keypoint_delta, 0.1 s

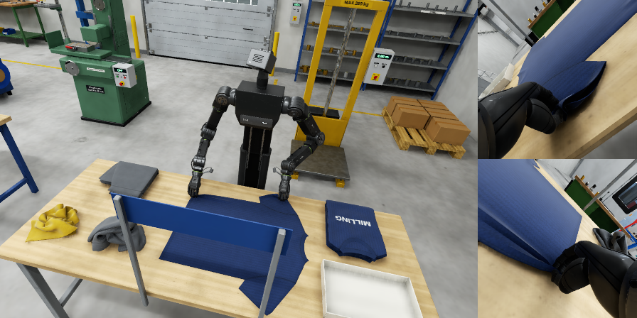R -175 1142 1193, 0 100 0, -21 0 -98, 3, tips 14 40 98, 17 55 104, 3 56 103, -10 58 102, -23 60 92. L 335 1143 1208, 0 100 1, 20 -1 98, 0, tips 15 -41 97, 17 -53 103, 3 -56 103, -10 -59 102, -23 -61 91. Base. Camera 1155, 4 58 81, 100 -7 0

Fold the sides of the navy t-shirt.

R500503501498499496500499505t500499502i500493499m500497501r500494500l500494500 L500502500499501497501501506t499505503i500504500m500502501r500507500l500507500 B500500500
